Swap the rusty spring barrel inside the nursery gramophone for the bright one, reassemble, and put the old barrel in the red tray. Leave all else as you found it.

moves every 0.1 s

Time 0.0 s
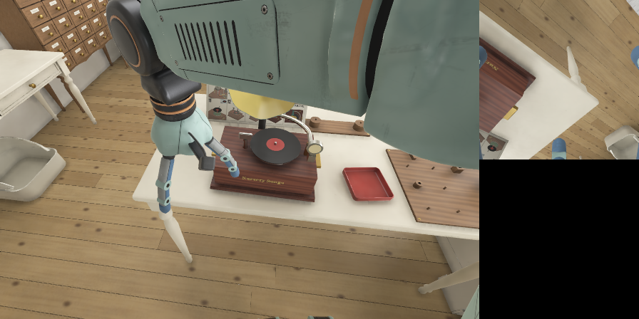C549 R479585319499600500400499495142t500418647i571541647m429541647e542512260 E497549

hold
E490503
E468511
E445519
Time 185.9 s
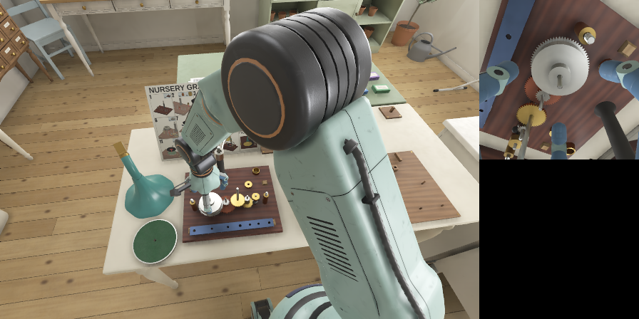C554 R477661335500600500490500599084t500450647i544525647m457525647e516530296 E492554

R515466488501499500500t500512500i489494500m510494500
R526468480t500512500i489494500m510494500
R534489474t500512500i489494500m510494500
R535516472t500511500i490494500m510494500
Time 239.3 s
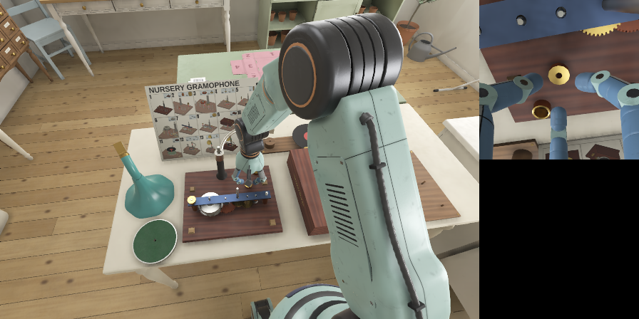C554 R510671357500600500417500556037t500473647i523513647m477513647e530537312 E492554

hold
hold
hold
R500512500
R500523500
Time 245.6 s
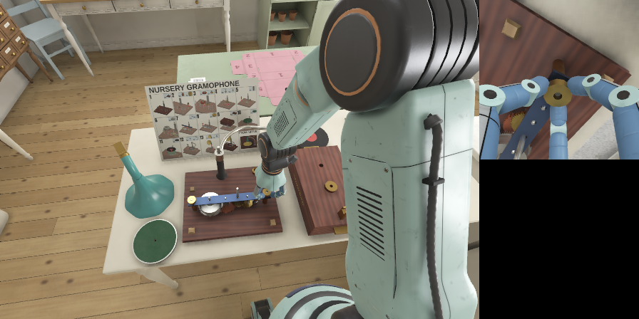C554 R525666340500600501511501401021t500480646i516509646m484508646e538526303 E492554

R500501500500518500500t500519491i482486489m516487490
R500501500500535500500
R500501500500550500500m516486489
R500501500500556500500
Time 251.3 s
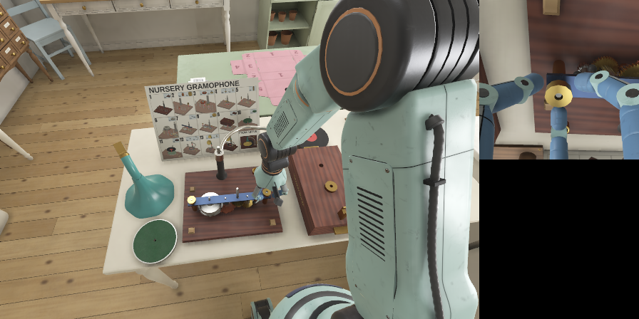C554 R525666340500600502403500526036t500474647i523513647m478513647e538526302 E492554

R500500500499441499500
R500500500500441499500
R500500500500440500500
R500500500500441500500
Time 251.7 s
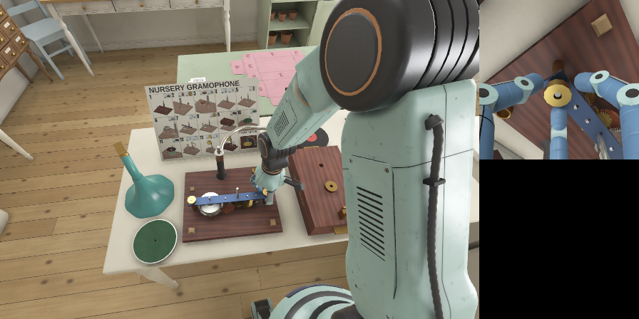C554 R525666340500600501420501440036t500474647i523513647m478513647e538526303 E492554

R500500500500442499500
R500500499500441499500
R500500500500440499500
R500500500500446500500
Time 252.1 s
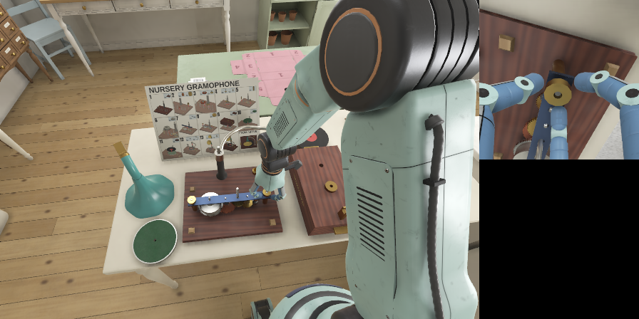C554 R525666340500600502494502400036t500474647i523513647m478513647e538526302 E492554

R500500500499466500500
R500500500500487500500
hold
hold
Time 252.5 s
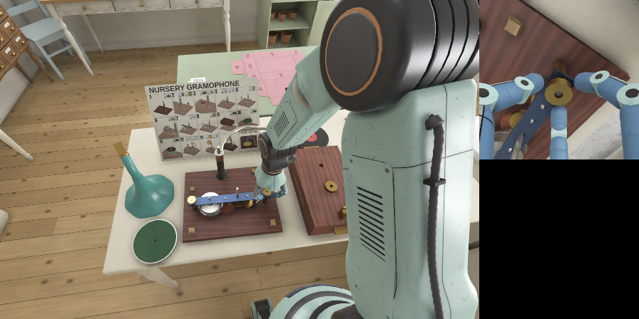C554 R525666340500600502515502401036t500474647i523513647m478513647e538526302 E492554

R500500500500501500500t500505500i495498500m504498500
R500500500500502500500
R500500500500503500500t500505500i495497500m505498500
R500500500500503500500t500501500i499499500m501500500
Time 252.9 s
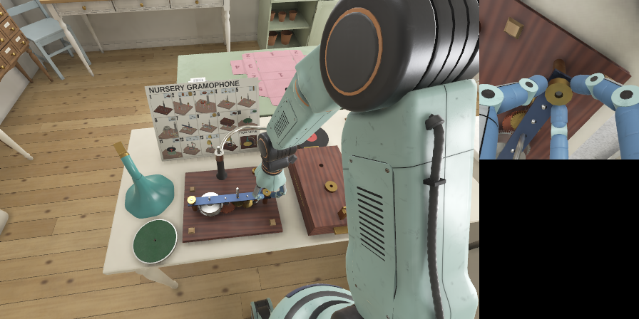C554 R525666340500600502512502401027t500478647i518511647m482511647e538526302 E492554

R500500499500504500500t500505498i494497497m505497497
R500500499500510500500t500510496i488493494m511493494
R500500500500529500500t500508497i491495495m508495496
R500500500500548500500t500509496i490495495m508495496
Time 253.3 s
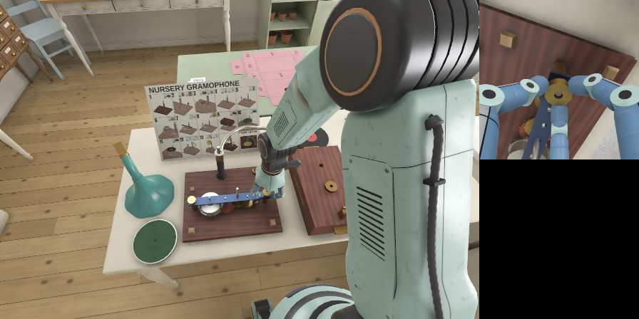C554 R525666340500600502481502402022t500479646i517509646m485509645e538526302 E492554

R500500499500556501500t500510495i488494494m510494495
R500500499500559501500t500512494i486493492m512493493
R500500499500559500500t500513493i484492491m514491492
R500500499500559500500t500515493i482491490m516490491
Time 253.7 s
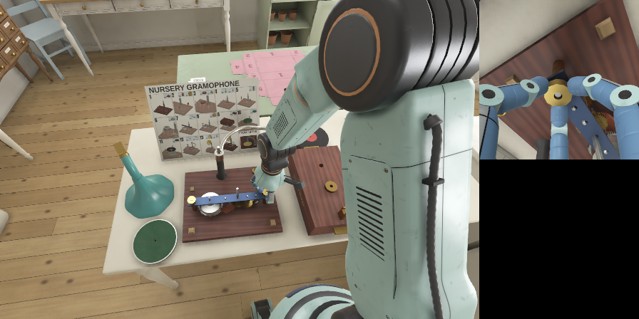C554 R525666340500600502412501453021t500480646i516509645m485509645e537526302 E492554

R500499499500559501500i482491490m517489490
R501499499500559501500t500515493
R501499499500559501500
R500499499500558501500
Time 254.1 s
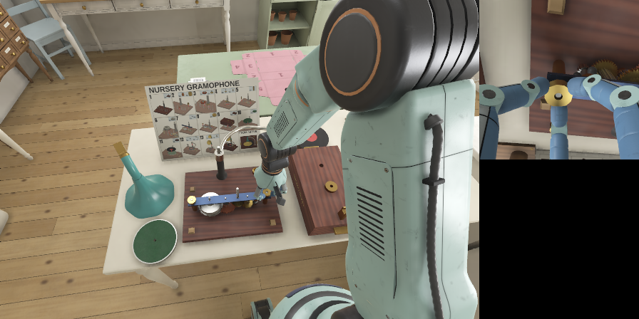C554 R525666340500600502408499539021t500481645i516509645m484509645e538526302 E492554

R500499499500558500500
R500499499500559500500
R500499499500559501500
R500499499500559501500
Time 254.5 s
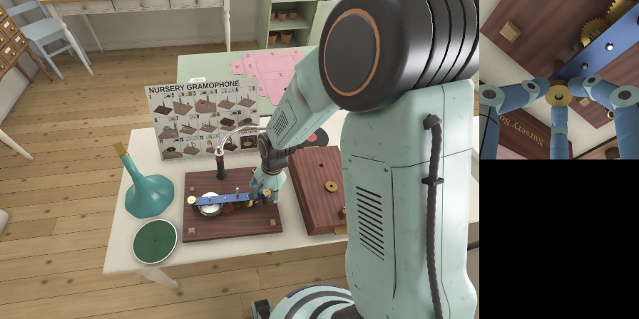C554 R525666341500600501471499596021t500481645i516509645m484510645e538526303 E492554

R500499498500559501500m518488489
R500499498500560501500
R500499499500560500500
R500499499500559500500
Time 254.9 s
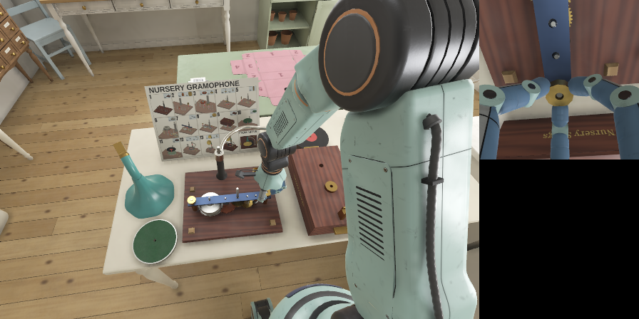C554 R525667340500600501557499582021t500482645i516509646m485510645e538526303 E492554

R500499499501559501500
R500499499501560501500
R500499499500560500500
R500499499500559500500
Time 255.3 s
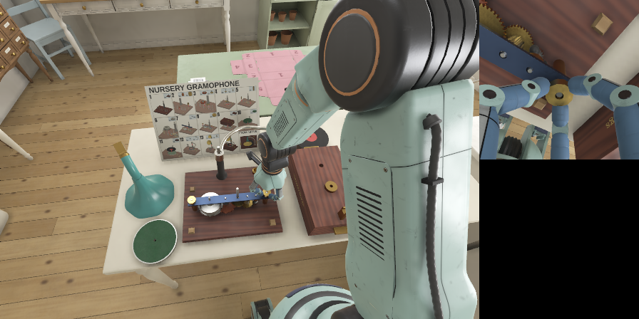C554 R525667340500600501600499507021t500481645i517509646m485510645e538526303 E492554

R500499499501559501500
R500499499501559501500i480492489
R500499499500559501500
R499499499500555500500
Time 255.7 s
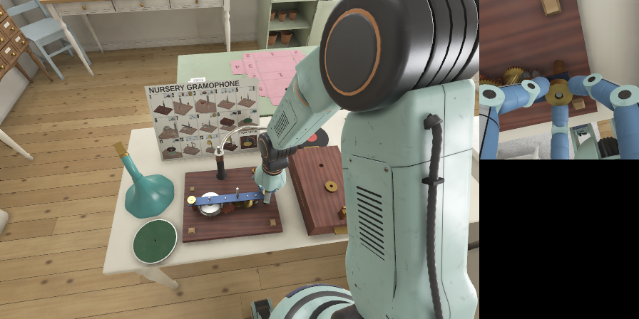C554 R525667340500600501569501428021t500481646i517509646m485509645e538526303 E492554

R500499499500535500500
R500499499500512500500
hold
hold
R500499499500499500500t500511495i485494493m513490492
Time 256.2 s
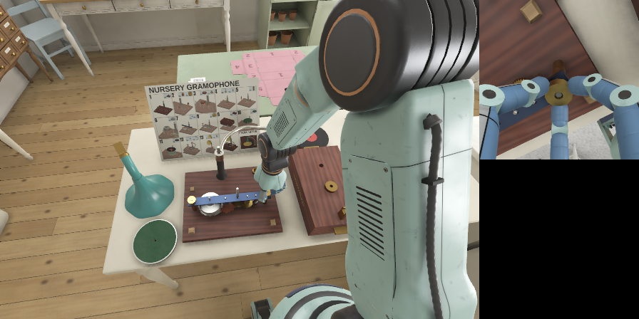C554 R525667340500600501553501415021t500481646i517509646m485509645e538526303 E492554

R500499499500497500500t500504499i495498498m505497498
R500499499500495500500t500499500i501501500m499501500
R499499499500490500500t500497500i503502500m497502500
R500499500500471500500t500497499i503502500m497502500
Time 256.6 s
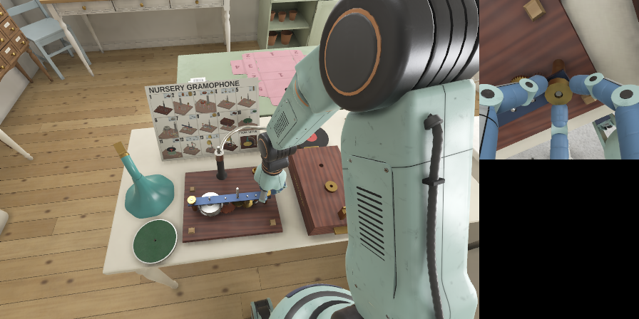C554 R525666340500600501559501420026t500478646i519510646m484510645e538526303 E492554

R500500500500451499500
R500500500500443499500t500499500i502501500m497501500
R500500500499441500500t500499501i502501500m497501501
R500500500499442500500t500498501i502501500m497501501
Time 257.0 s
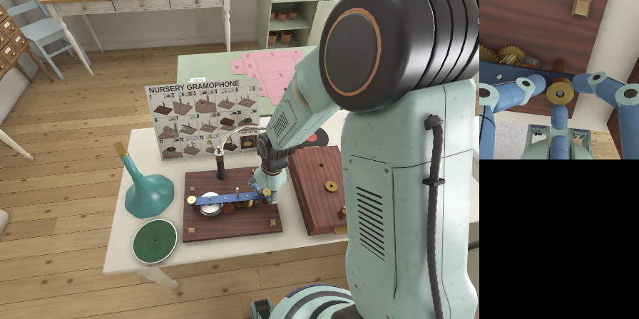C554 R525666340500600501599500487031t500476646i521512646m481511645e538526303 E492554

R500500500500441500500
R500500500500440500500i501501500m498501500
R500500500500441499500m498501500
R500500500500441499500
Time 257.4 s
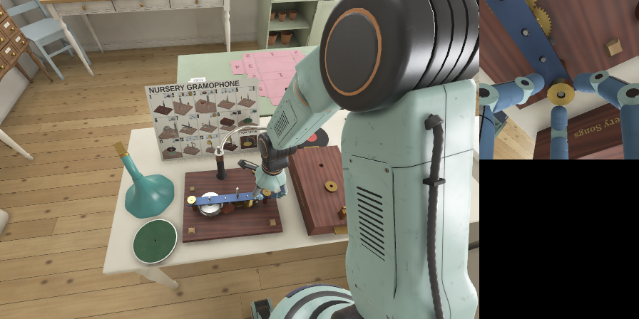C554 R525666340500600501580499560035t500474647i522512646m478512646e538526303 E492554

R500500500500441500500m499500501
R500500500499441500500
R500500500499441499500
R500500500500441499500
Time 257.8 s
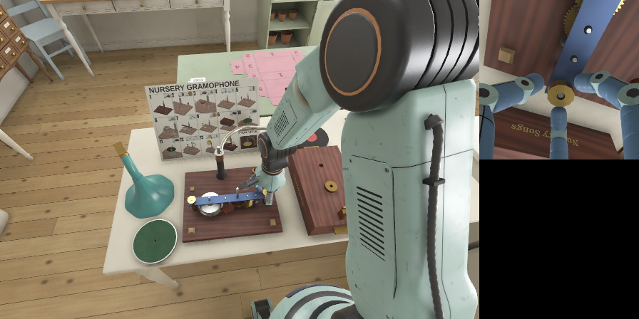C554 R525666340500600501492499600036t500474647i523513646m477513647e538526303 E492554

R500500500500440500500
R500500500500440500500
R500500500500440499500
R500500500500441499500
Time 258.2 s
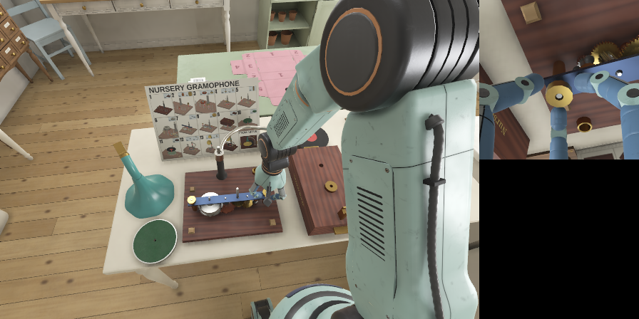C554 R525666340500600502417499555036t500474647i523513646m477513647e538526302 E492554

R500500500499442499500
R500500500499441499500
R500500500500441500500
R500500500500440500500
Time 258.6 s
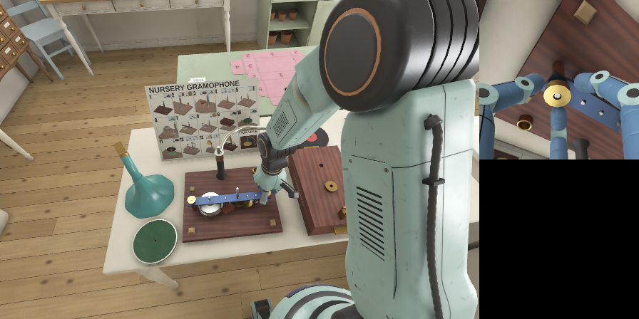C554 R525666340500600501404500471036t500474647i523513646m477513647e538526303 E492554

R500500500500441499500
R500500500500440499500
R500500500500440500500
R500500500500442500500
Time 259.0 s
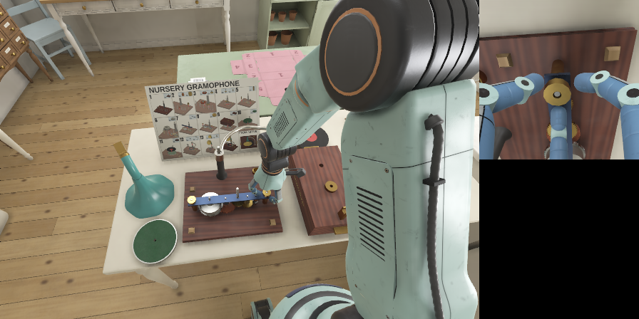C554 R525666340500600501453501412036t500474647i523513646m477513647e538526303 E492554

R500500500500445499500
R500500500500464499500
hold
hold
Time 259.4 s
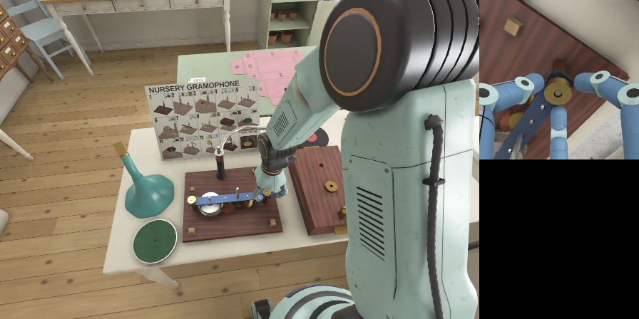C554 R525666340500600501515501401036t500474647i523513646m477513647e538526302 E492554

hold
R500500500500501500500t500505500i496498501m505498500
R500500500500502500500
R500500500500502500500t500505500i496498500m505497500
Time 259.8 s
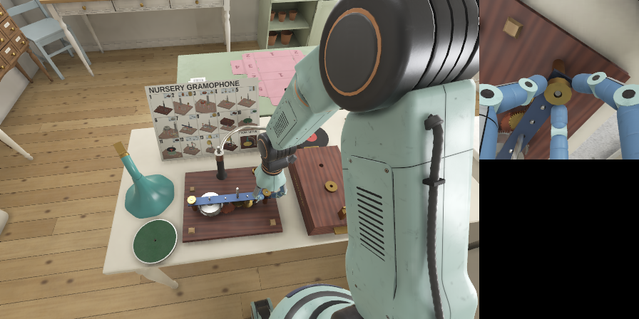C554 R525666340500600501513501401029t500478647i520511647m481511647e538526302 E492554

R500500500500503500500m502499500
R500500500500505500500t500504498i494497497m506497497
R500500500500509500500t500510495i487493493m512493493
R500500500500528500500t500512494i486492492m514492492
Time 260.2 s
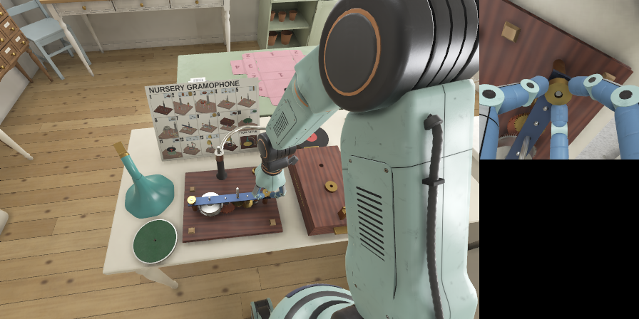C554 R525666340500600501500501400022t500480646i516509645m484510645e538526303 E492554

R500500500500548501500i488493494
R501500499500557501500t500511495i487493493m513492493
R501500499500559500500t500513494i485491492m515491492
R500500499500560500500t500515493i484490491m517490490
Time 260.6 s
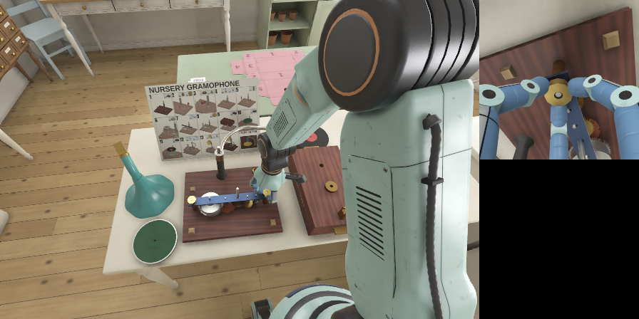C554 R525667340500600501424501434021t500480646i515509645m484509645e538526303 E492554

R500500499500558501500i483489490m518489489
R501500499500558501500
R501500499500559500500
R500500498500559500500
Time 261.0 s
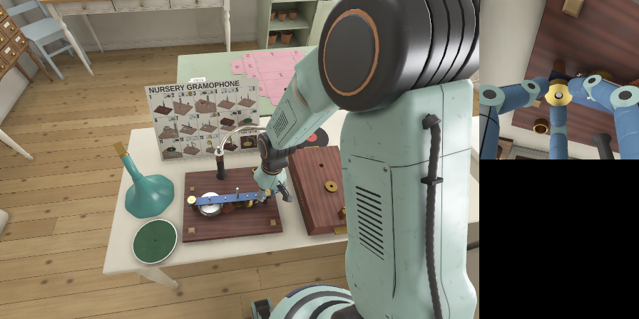C554 R525667341500600501401500516021t500481646i515509645m484509645e538527303 E492554

R500500498500560501500
R500500498500558501500
R500500498500559500500
R500500498500559500500m519491489
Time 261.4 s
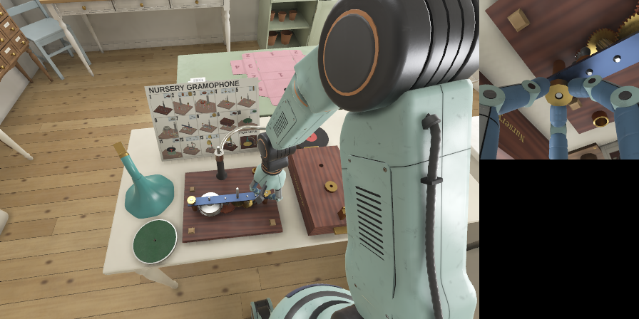C554 R525667341500600501451499587021t500481645i515510645m484509645e537527303 E492554

R500500498500559501500
R500499498500558501500
R499500498500559500500
R499500499500559500500
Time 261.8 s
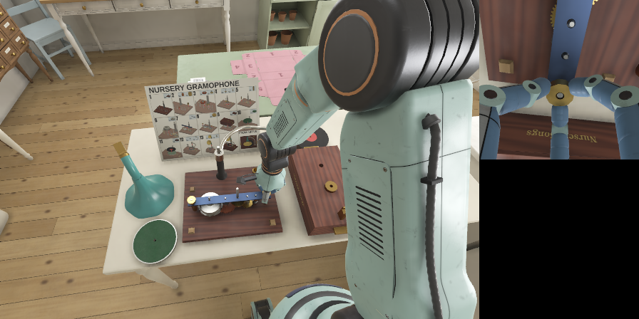C554 R525667340500600501536499593021t500482645i516510645m485510645e537527303 E492554

R499499499501558501500
R499500499501559501500i482487489m518489489
R499500499500559500500
R499500500500560500500
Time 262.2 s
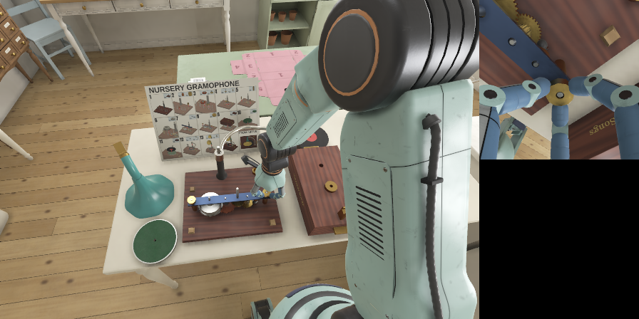C554 R525667340500600501595499531021t500482645i517509645m485510645e537527303 E492554

R499500500500560501500
R500500500501559501500
R500500500500559500500
R499500500500559500500
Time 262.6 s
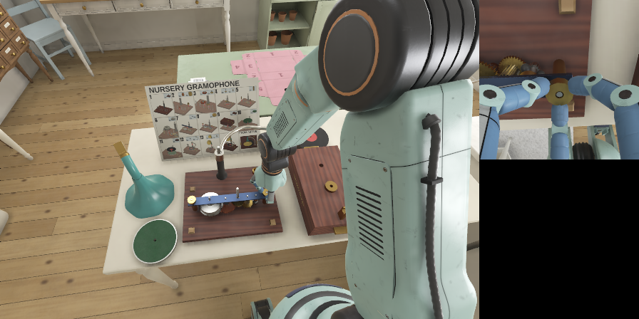C554 R525667340500600501584500446021t500481646i517509645m485509645e538527303 E492554

R500500500500555500500
R500500500500535500500i481489489m516489490
R500500500500513500500
Rt500512494i484491491m513491492
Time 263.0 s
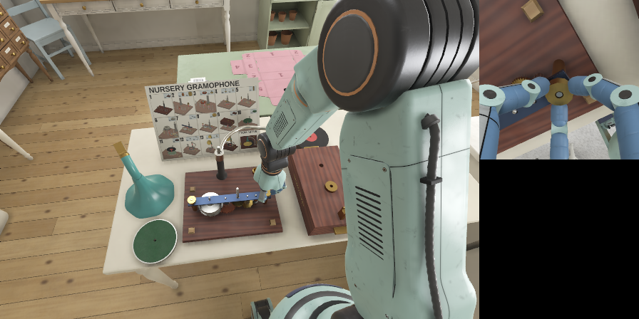C554 R525667340500600501554501416021t500481646i517509645m485509645e537527303 E492554

Rt500509496i487493494m510493495
Rt500507497i490494495m508495496
R500500500500499500500t500503499i496498499m503498499
R500500500500498500500t500499500i501500500m499500500
R500500500500495500500t500497500i503501500m498501500
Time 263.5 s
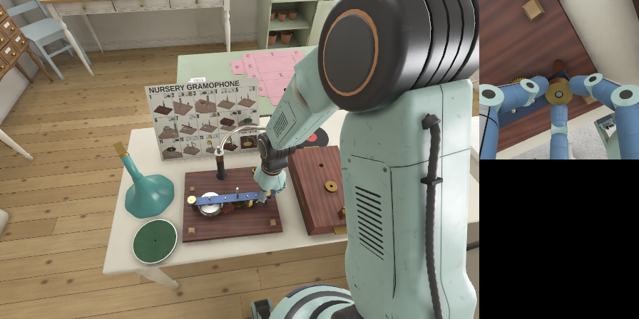C554 R525667340500600501557501417024t500479646i518510646m483510646e537527303 E492554

R500500500500490500500t500497500i503502500m497502500
R500500500500472500500
R500500500500452500500
R500500500500443500500t500498500i501501500m498501500
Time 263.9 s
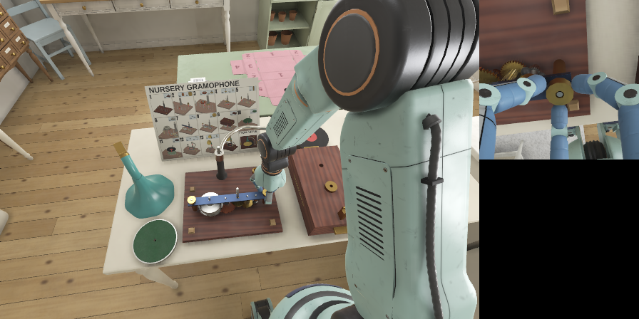C554 R525667340500600501590501457030t500477646i520511646m481511646e538526303 E492554

R500500500500441499500i502501500m497501500
R500500500500442499500i502501501m497501501
R500500500499440499500t500499501m498501501
R501500500499440500500
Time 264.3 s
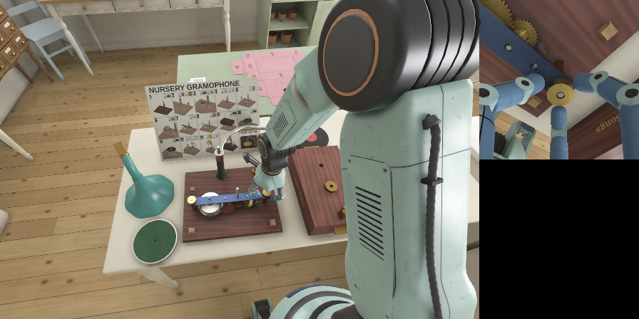C554 R525667340501600501595499533034t500475646i522512647m478512646e537526303 E492554

R500500500499441500500t500499500i500501500
R500500500500441500500
R500500500500442500500
R500500500500441499500
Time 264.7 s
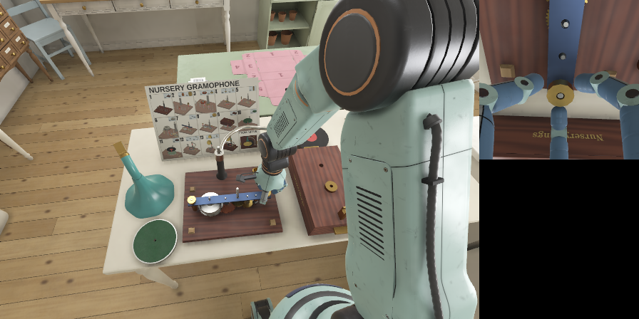C554 R525667340500600501524499597035t500474646i522513647m478513647e538526303 E492554

R500500500500441499500
R500500500499441499500
R500500500499441499500
R500500500500440500500
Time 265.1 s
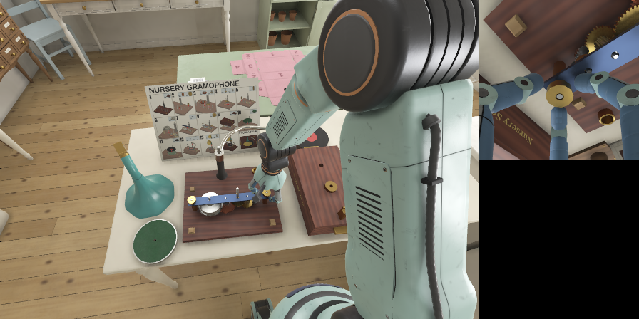C554 R525667340500600501439499579035t500474646i522513647m478513647e537527303 E492554

R500500500500440500500
R500500500500441499500
R500500500500442499500
R500500500499441499500
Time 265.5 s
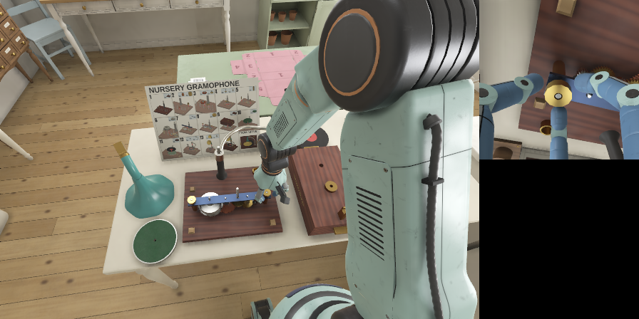C554 R525667340500600502400500503035t500474646i522513647m478513647e538526303 E492554

R500500500499440499500
R500501500500440500500
R500500500500440500500
R500500499500441499500
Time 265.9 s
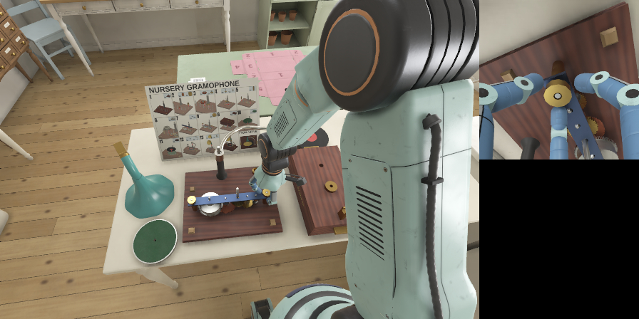C554 R525667340500600501436501423035t500474646i522513647m478513647e538527303 E492554

R500500500500441499500
R500500500500442499500
R500500500499445500500
R500500500499466500500
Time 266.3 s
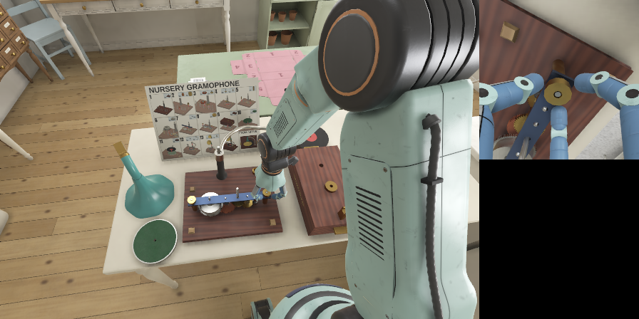C554 R525667340500600501511501401035t500474646i522513647m478513647e538527303 E492554

R500500500500488500500
hold
hold
Rt500504500i496497500m504498500
R500500500500502500500
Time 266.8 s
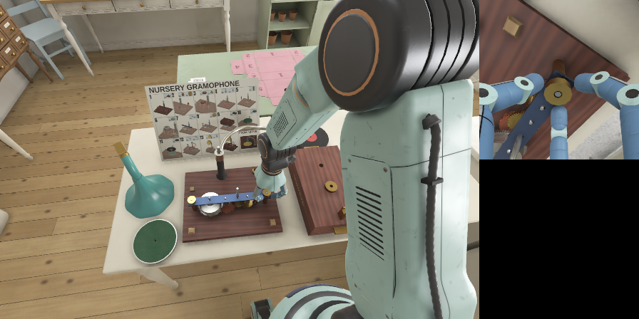C554 R525667340500600501516501401034t500475646i522513647m479512647e538527303 E492554

R500500500500503500500t500504500i496497500m504497500
R500500500500503500500t500504500i496498500m504498500
R500500500500504500500t500501500i499500500m501499500
R500500500500509500500t500506498i492496496m508496496
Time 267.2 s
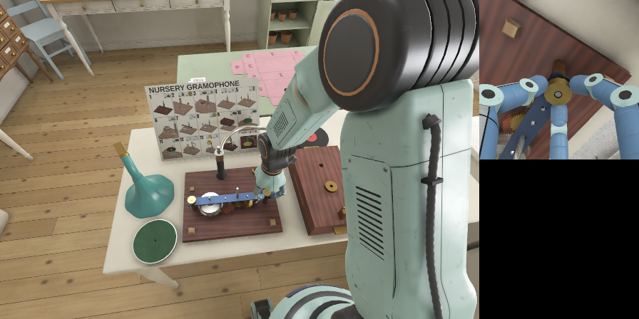C554 R525667340500600501511501401025t500479647i518510647m483510647e538526303 E492554

R500500500500528500500t500509496i488493494m511494494
R500500500500548500500t500508497i490494495m509494495
R500500500501557501500t500509496i489493495m510493495
R500500500501559501500t500510495i488492493m512492493
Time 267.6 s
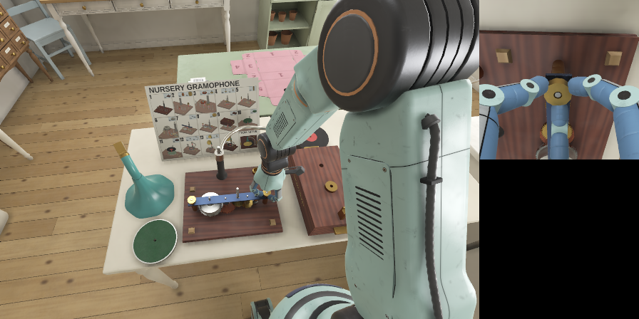C554 R525667340500600502452501413021t500480646i516509646m485509646e538527303 E492554

R501500500500560500500t500512494i485491492m514491492
R501500500500560500500t500514493i484490490m516489490
R501499499500559501500t500515493i482489489m518488489
R501499499500559501500
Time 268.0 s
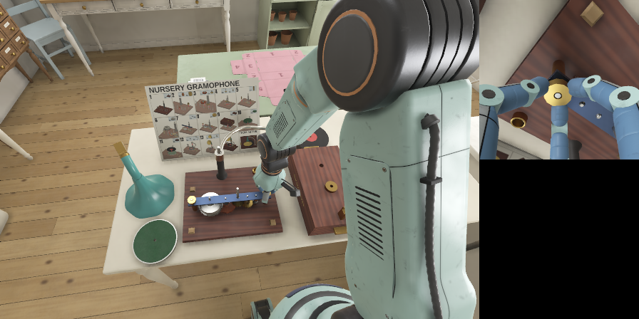C554 R525667340500600502401500483020t500481645i515510645m485509645e538527303 E492554

R501499499500559501500
R501499499500560500500i483488489
R501499498500559500500
R500499498500559501500
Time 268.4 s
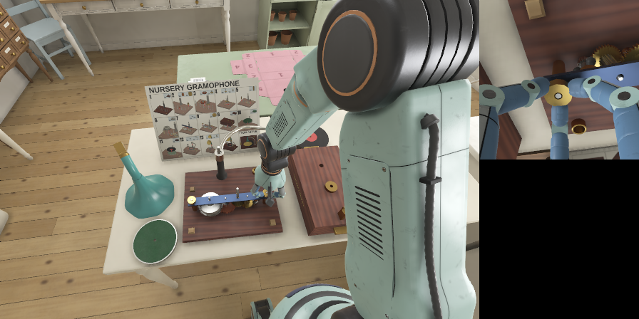C554 R525667341500600501425499566020t500481645i515510645m485510646e537527303 E492554

R500499498500559501500
R500499498500559501500
R500499498500560500500i484487489m518486488
R500499498500559500500
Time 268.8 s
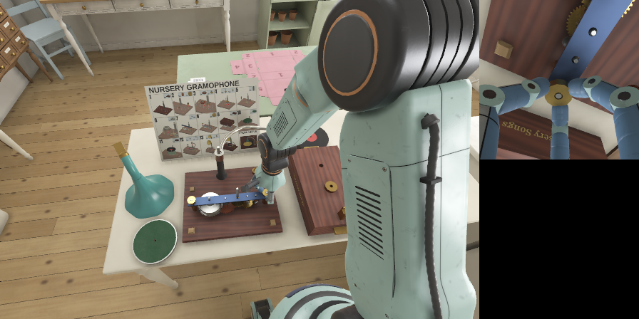C554 R525667341500600501505499600020t500481645i515510645m485510646e537527303 E492554

R500499498500558501500
R500499498500559501500
R499499498500559500500
R499499498500560500500
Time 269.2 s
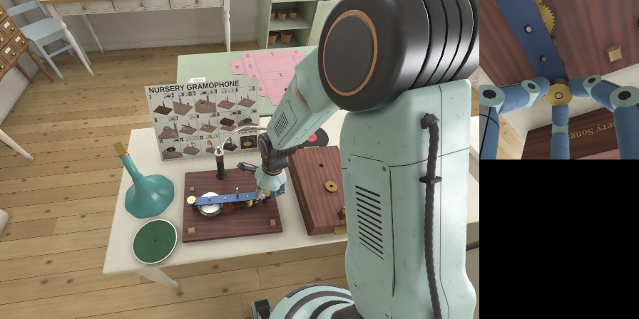C554 R525667341500600501580499560020t500481645i516510645m486510645e537527303 E492554

R499499498501560501500
R499499499501558501500i482487489m516486489
R499499499500559500500
R499499499500559500500
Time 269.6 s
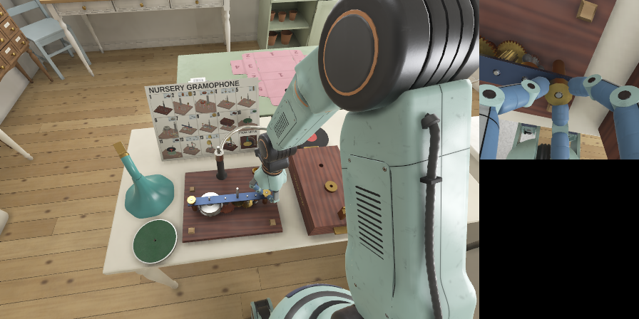C554 R525667340500600501597500476020t500481646i516509645m486510645e537527303 E492554

R499499500500560501500
R499499500501556501500
R499499500500535500500
R499499500500512500500
